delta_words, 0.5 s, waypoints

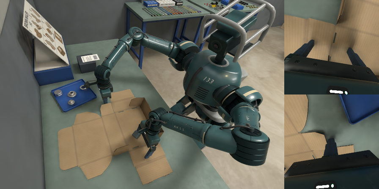R -153 697 619, 0 100 -1, -39 0 92, 0. L 61 701 359, -22 97 -9, -38 0 92, 108. Base. Camera 717, 6 71 70, 100 -9 0

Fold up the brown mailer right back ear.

R left 4 down 8 tipaway 0 open 1 L down 14 tipaway 0 open 1 B500500500
